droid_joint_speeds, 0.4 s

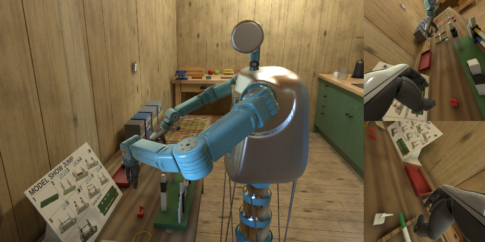R joints 59 55 -80 87 65 -33 7, 523 -287 92, 0 0 -100, 87 50 0, 12, tips 18 28 106, 18 66 107, 6 43 74. L joints 65 48 -76 91 84 -48 -23, 512 187 162, 0 0 -100, -52 85 0, 33, tips 16 -23 125, 21 -70 126, 4 -70 126. Torso joints 366. Base. Camera 184 1132 725, 13 -95 -30, -99 -13 -1

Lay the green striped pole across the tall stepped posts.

[-0.46, 0.15, 0.32, 0.09, -1.06, -0.15, 1.48, 0.87, 0.000, 0.000, 0.000, 0.000, 0.000, 0.000, 0.000, 0.000, 0.000, 0.00, 0.00, 0.00, 0.00, 0.00, 0.00, 0.00, 0.66, 0.000, 0.000, 0.000, 0.000, 0.000, 0.000, 0.000, 0.000, 0.000, 0.000, 0.000, 0.000, 0.000]
